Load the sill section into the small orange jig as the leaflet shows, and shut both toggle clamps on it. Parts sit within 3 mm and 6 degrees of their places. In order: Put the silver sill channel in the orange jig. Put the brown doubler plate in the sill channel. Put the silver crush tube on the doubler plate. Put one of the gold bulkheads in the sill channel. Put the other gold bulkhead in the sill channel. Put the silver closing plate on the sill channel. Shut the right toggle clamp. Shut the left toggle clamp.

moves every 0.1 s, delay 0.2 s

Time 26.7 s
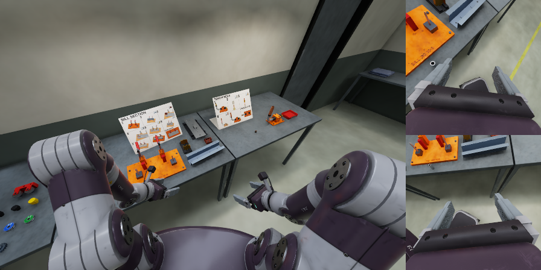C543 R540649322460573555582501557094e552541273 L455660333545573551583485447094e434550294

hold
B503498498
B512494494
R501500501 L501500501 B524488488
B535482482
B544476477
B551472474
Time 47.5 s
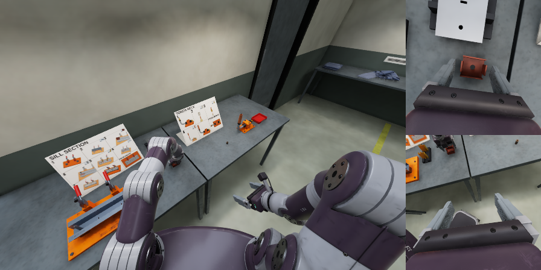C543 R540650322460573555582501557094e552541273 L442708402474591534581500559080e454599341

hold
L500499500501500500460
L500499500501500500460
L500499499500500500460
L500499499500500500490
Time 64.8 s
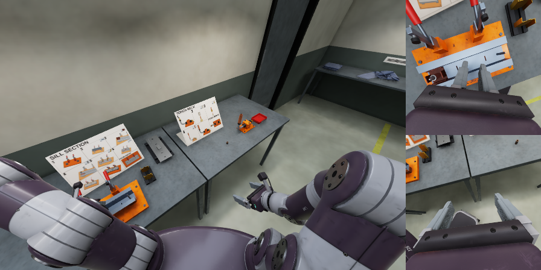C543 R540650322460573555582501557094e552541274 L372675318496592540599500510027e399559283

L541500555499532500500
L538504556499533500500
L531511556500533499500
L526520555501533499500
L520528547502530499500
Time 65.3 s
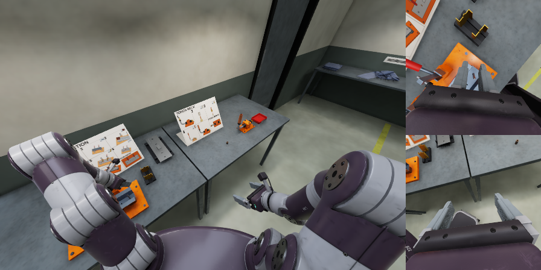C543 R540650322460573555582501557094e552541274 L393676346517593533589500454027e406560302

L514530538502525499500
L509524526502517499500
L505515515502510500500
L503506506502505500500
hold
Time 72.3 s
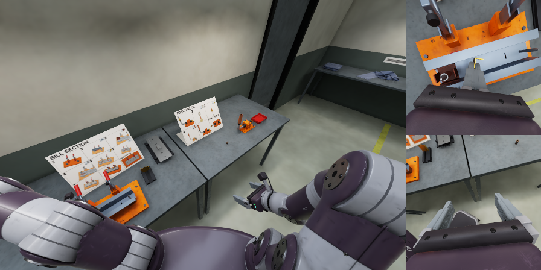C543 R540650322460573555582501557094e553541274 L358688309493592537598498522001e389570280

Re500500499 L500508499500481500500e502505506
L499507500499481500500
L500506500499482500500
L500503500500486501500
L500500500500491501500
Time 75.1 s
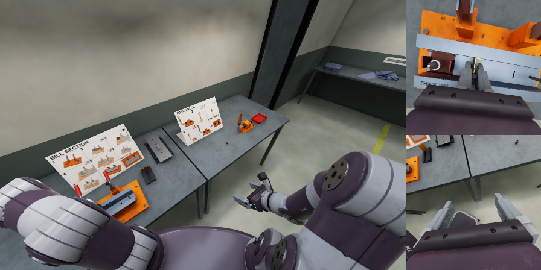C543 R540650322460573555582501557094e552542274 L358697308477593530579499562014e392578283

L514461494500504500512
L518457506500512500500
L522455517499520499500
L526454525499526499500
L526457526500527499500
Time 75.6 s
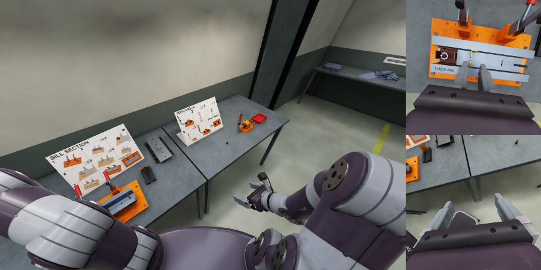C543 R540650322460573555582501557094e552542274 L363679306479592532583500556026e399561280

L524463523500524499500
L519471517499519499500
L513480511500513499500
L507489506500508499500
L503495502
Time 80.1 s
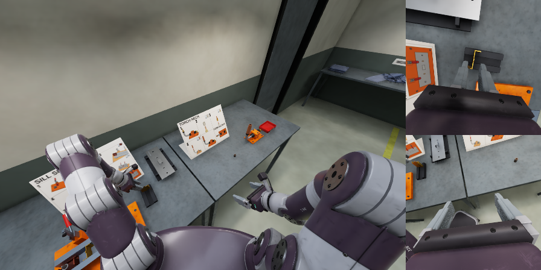C543 R540650322460573555582501557094e552542273 L403692347529593521558500419026e403573315

hold
hold
L500499499
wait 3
L504508501
L507518504
L508523505
L507522505
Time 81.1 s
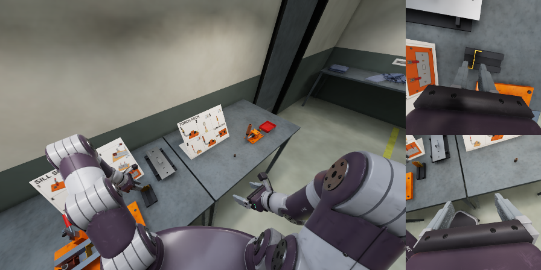C543 R540650322460573555582501557094e552542274 L403693347529593521558500419026e403574316

L506517504
L505511502
hold
L501500499
hold
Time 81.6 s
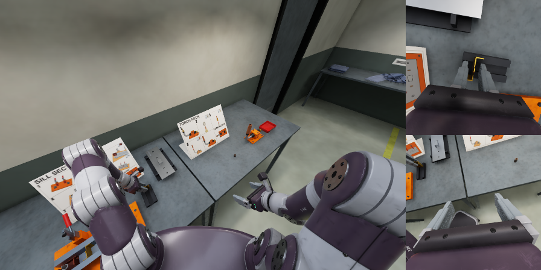C543 R540650322460573555582501557094e552542273 L406704349529593521558500419026e403583320

L501499499500499500474
hold
hold
hold
hold
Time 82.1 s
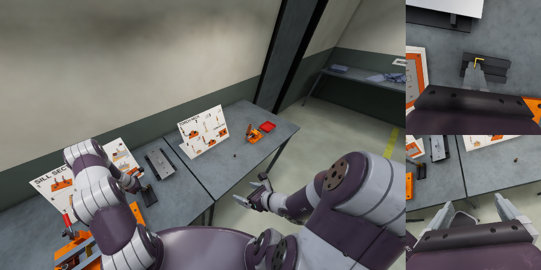C543 R540650322460573555582501557094e552542273 L406704349529593521559500419001e403584320

hold
L500488499
L500477498
L499468493500496500500
L497464486500491500500
L494466477500484500500
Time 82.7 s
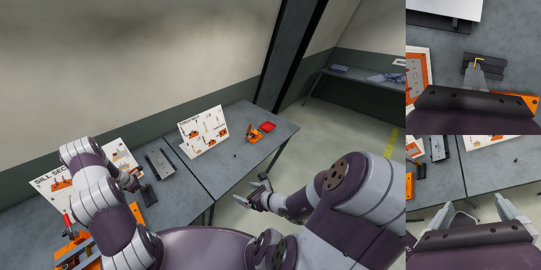C543 R540650322460573555582501557094e552542273 L406698349529593521560500420001e404580319

L492472469501479500500
L492475465500477499500
L492475463500476499500
L494477460500476500500
L495480457500476500500
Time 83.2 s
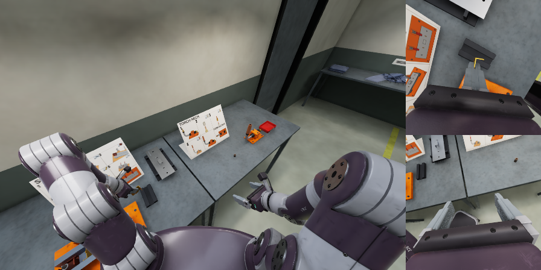C543 R540650322460573555582501557094e552542274 L402682335520593530583500444001e405563305

L492484453500476500500
L488491449499476500500
L484502448499476500500e493498465
L482512448499476500500
L486519454499479499500
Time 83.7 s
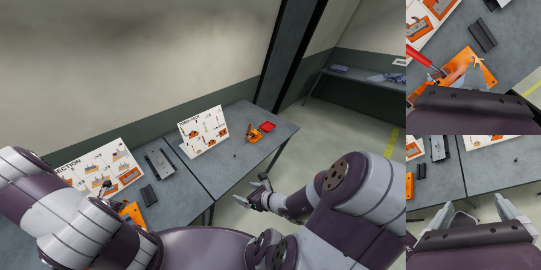C543 R540650322460573555582501557094e552542274 L397674312505593537599501485001e409553285

L492522463499482499500
L497518474498487499500
L500511484498492500500
L501505493499496500500
hold
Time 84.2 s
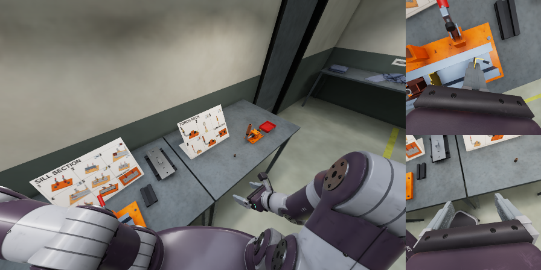C543 R540650322460573555582501557094e552542274 L392683293495593536599499516001e403560271

hold
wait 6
L500500500
hold
hold
hold
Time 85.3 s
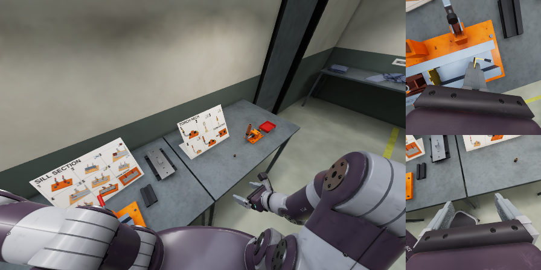C543 R540650322460573555582501557094e552542274 L392684292494593536598499518001e403561270

L500502501499500500500
L499504501
L500507501499499500500
L500508500500496500500
L500509500500491500500
L500509500500485500500
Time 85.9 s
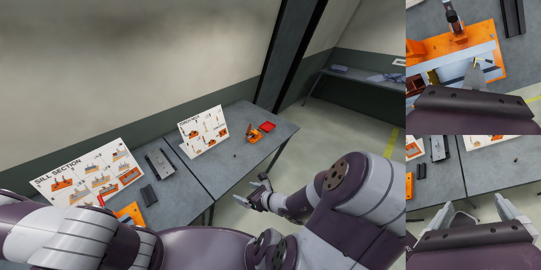C543 R540650322460573555582501557094e552542274 L392687292494594535598499519001e402563271

L500508500500482500500
L500508499500481501500
L500507500499481501500
L500505500499482500500
L500503500500486500500
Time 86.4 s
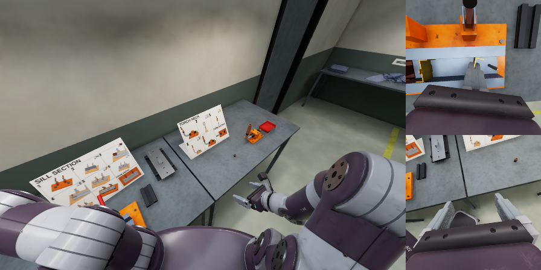C543 R540650322460573555582501557094e552542274 L391692292484594531588499547001e405568272

L500502500500491500500
hold
hold
hold
hold
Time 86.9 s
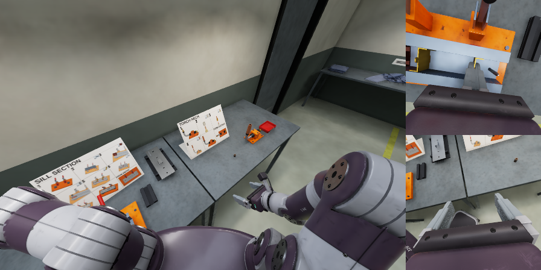C543 R540650322460573555582501557094e552542274 L391694292479594527579499562001e408570274

hold
L500501501
L500503501
L500505501
L500506501
L500506500
L499505500
L500503500
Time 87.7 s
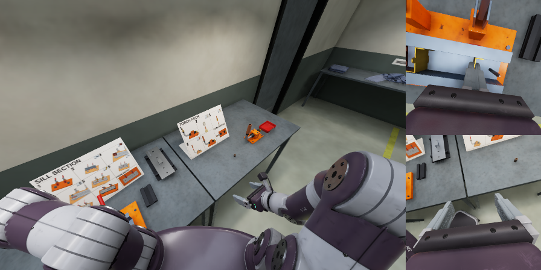C543 R540650322460573555582501557094e552542274 L391696292479594527579499562001e407572275

L500501501
hold
hold
L500501501500500500513
hold
hold
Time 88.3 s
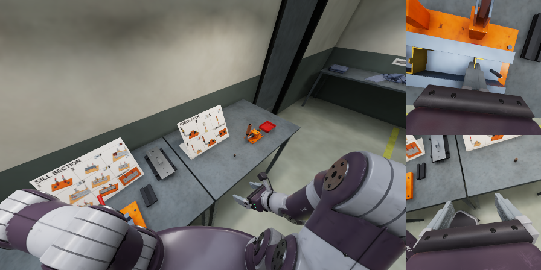C543 R540650322460573555582501557094e552542274 L391697292479594528579499562001e407574275

hold
L502497499
L504487496
L506476493
L510465493500501500500
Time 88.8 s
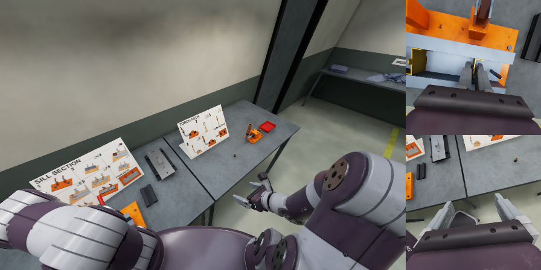C543 R540650322460573555582501557094e552542274 L391697292479594528579499562014e407574275

L514460499500504500540
L519467522500512500540
L523478548500520500540
L523488562501525500516
L521494566501527499500
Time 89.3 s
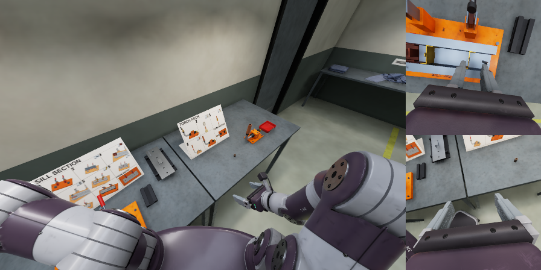C543 R540650322460573555582501557094e552542274 L397681293480594529583500556050e417558274

L517501567501527499500
L514506566502527499500
L511509566502527499500
L509510566502527499500
L508511566502527500500
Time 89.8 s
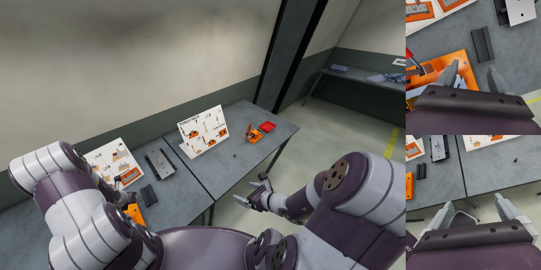C543 R540650322460573555582501557094e552542274 L406679326495594534599500512066e420557294

L508512565502527500500
L508512565502527499500
L507512565502527499500
L507512565502526499500
L507512563502526500500
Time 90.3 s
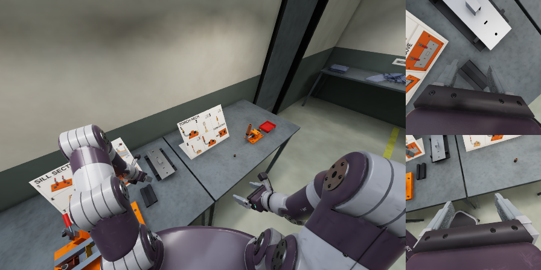C543 R540650322460573555582501557094e552542273 L410686360513593533593499464066e416567319

L506511556502523500500
L505510549502520500500
L504507535502515500500
L503504521502509500500
L502501510502504500500
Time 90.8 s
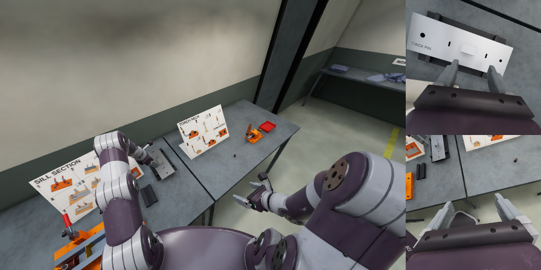C543 R540650322460573555582501557094e552542273 L413693390527593525569499428066e417587333

hold
hold
L500500499500500500500
hold
hold
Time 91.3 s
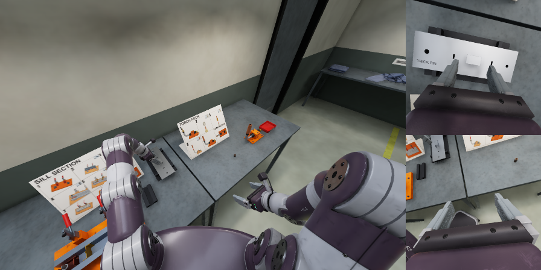C543 R540650322460573555582501557094e552542273 L414694396529593524563500422066e417594336

hold
L501498499
hold
hold
hold
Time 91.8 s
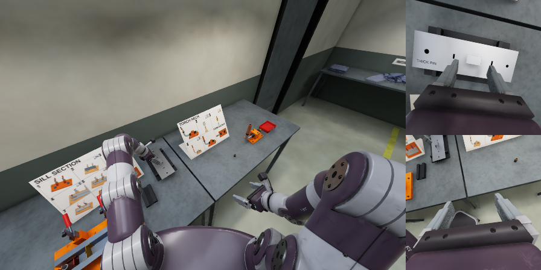C543 R540650322460573555582501557094e552542273 L414694396530593524563500422066e417594336

hold
L501498498
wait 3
L504508502
L507517504
L508522505501501500500
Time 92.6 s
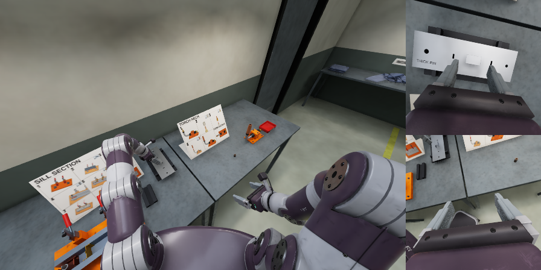C543 R540650322460573555582501557094e552542273 L414694396530593524563500422066e417593335

L508520504
L506515503
L504509502
hold
L501500500
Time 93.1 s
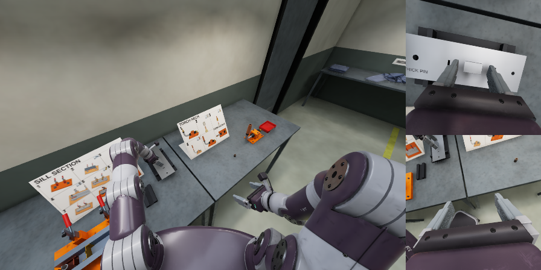C543 R540650322460573555582501557094e552542273 L417704399530592524562500422066e419603338

hold
L501499499500500500460
L501499499500500500460
L501499499500500500460
L500499499500500500490
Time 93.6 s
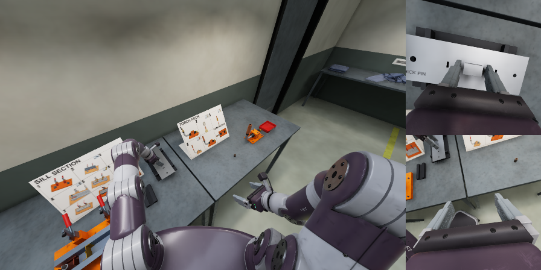C543 R540650322460573555582501557094e552542273 L418705399530592524562500422041e419604338

L500499499500500500490
L500499499500500500490
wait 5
L501487498
L502474496500499500500
L508463487501496500500
L515458474501492500500
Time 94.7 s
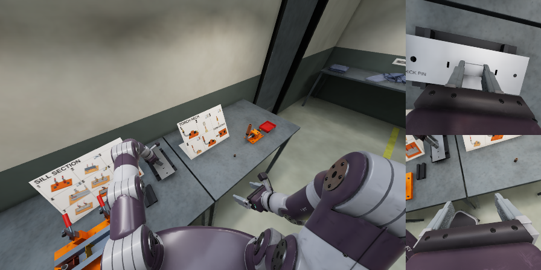C543 R540650322460573555582501557094e552542273 L418704398530592523562500422040e419603338

L519459463500490500500
L520463459500489499500
L517466456500487499500
L511468454499486500500
L505470452499485500500
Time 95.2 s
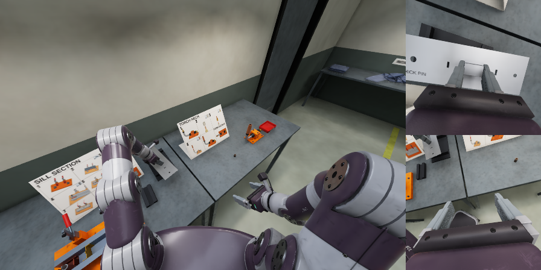C543 R540650322460573555582501557094e552542273 L425686385526592529574501432040e424575330

L499471451500485500500
L493473449500484500500
L488476449500483501500e502472463
L484479449500482501500e501474463
L481480449499482501500
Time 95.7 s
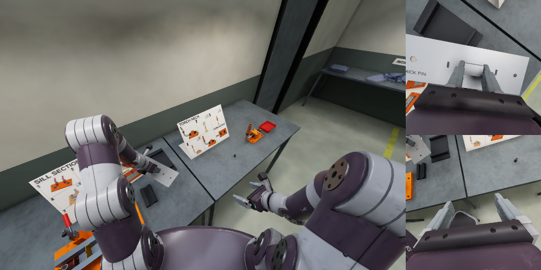C543 R540650322460573555582501557094e552542273 L426671361516592535590501456040e428554313

L480483449499482501500
L479484449500482501500
L478486448500482501500
L477488448500481501500e508492460
L477491447499481501500
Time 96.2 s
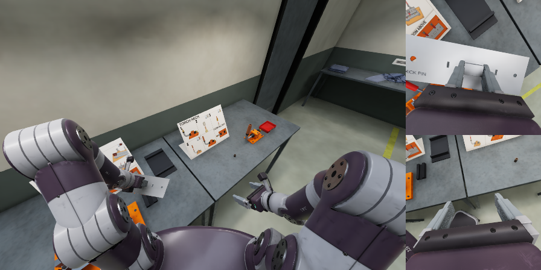C543 R540650322460573555582501557094e552542274 L416661335503592539599502488040e429543292

L478493447499481502500
L478497447499481502500
L478502447499481501500
L478510448499481501500
L478518450499482501500
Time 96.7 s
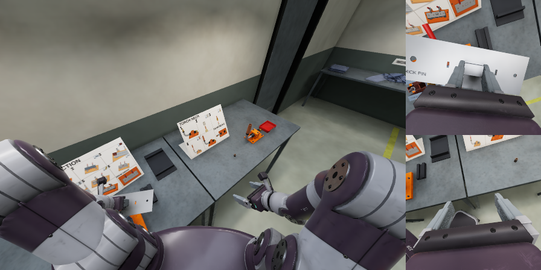C543 R540649322460573555582501557094e552541273 L405657307489592537598503522040e433539274

L479526454499483500500
L480531458499484499500
L481533463500486499500
Re500500501 L483530469500488499500e473528481
Re500500502 L488522477499491500500e480521486
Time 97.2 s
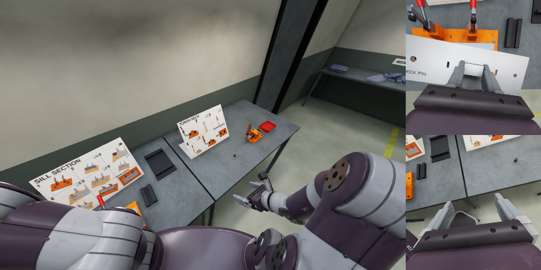C543 R540649322460573555582501557094e552541273 L394669283479592533586502551040e422548264

L493513486499495500500
L497505494
L499500498500499501500
hold
L501497500
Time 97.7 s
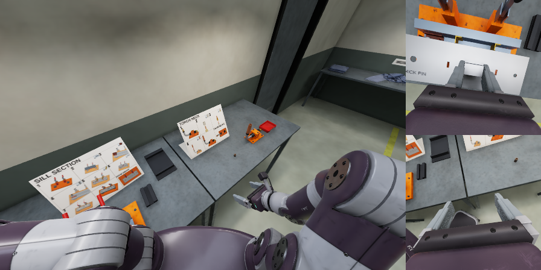C543 R540649322460573555582501557094e552541274 L388680273477592530579500562040e412557257

hold
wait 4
L501498501
hold
hold
hold
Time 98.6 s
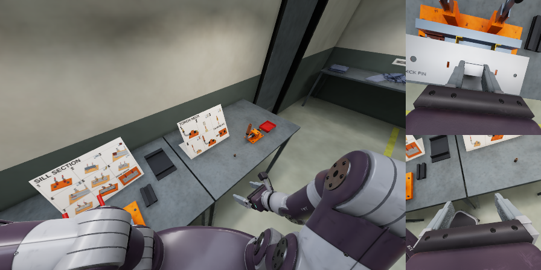C543 R540649322460573555582501557094e552541274 L388680273476592530578500562040e413558257

L495499508
L488500516
L485501521500500500500
L484501522
L489504517
L494506510
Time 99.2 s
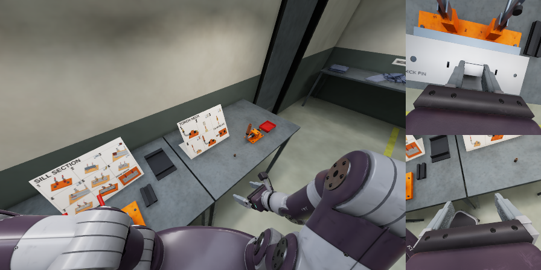C543 R540649322460573555582501557094e552541274 L384681279476593530578500562040e410559262

L498508504
L500508500
L501510499
L501511500
L500509501
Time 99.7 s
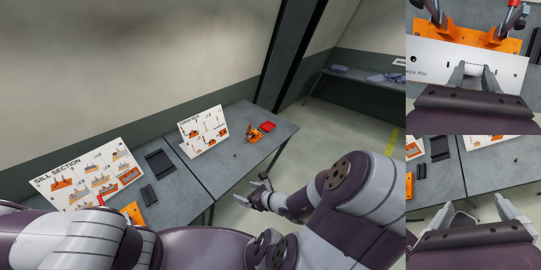C543 R540649322460573555582501557094e552541274 L380685284476592530579500562040e407564266

L500507501500500500500
L500503501
hold
hold
hold
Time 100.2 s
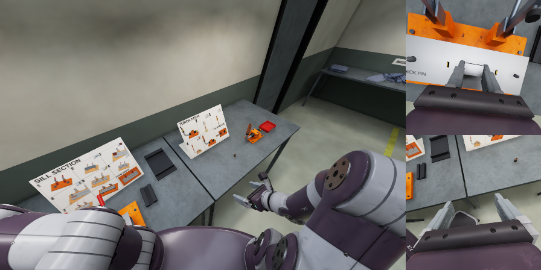C543 R540649322460573555582501557094e552541274 L380690283476592530579500562040e404568266

L500503501499500500513
hold
hold
hold
L503497500
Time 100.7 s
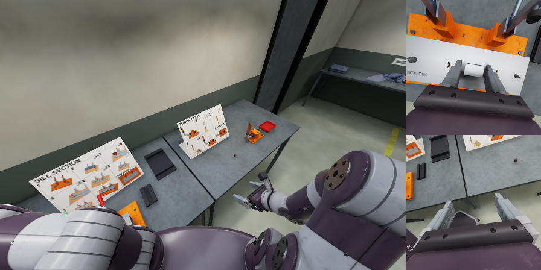C543 R540649322460573555582501557094e552541274 L379690283476593530579500562052e404568266

L506487497
L506474494
L508463494500500500500
L504456504500500499493
L497452521499501498500
L490456536499501497500
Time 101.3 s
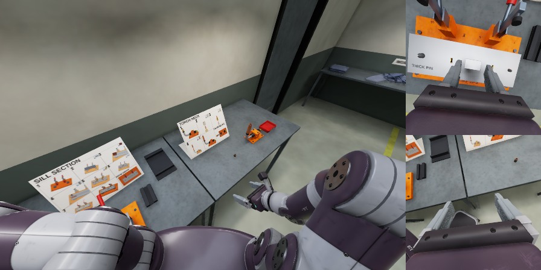C543 R540649322460573555582501557094e552541274 L382680281476593529579501562053e410558264

L485464545499501497500
L480475550
L476487553499500498500
L474498555499499498500
L474509553499499499500
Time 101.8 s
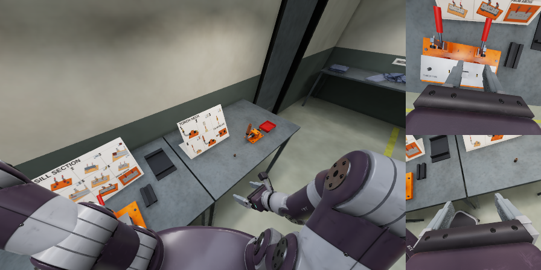C543 R540649322460573555582501557094e552541274 L376660299479594527579500561046e415542275

L479520545499500499500
L485530534
L490534522500499500500
L493532513
L494525508
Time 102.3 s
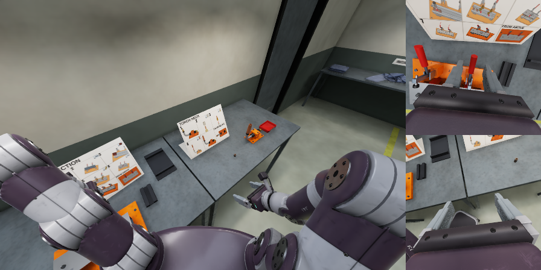C543 R540649322460573555582501557094e552541273 L365668323482595524579499562046e404552291

L495518506
L497510504501500501460
L499503501501500501460
L500499500500500500460
L503499501500501500478
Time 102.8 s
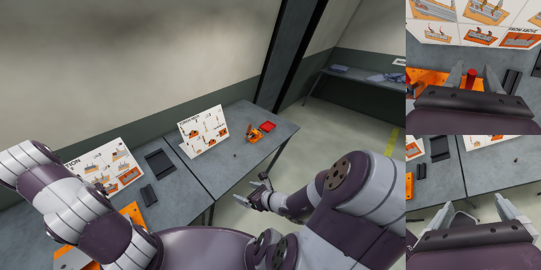C543 R540649322460573555582501557094e552541273 L362681327482595524578499562044e397563298

hold
L503499501500500500500
hold
hold
L505491496501500501500
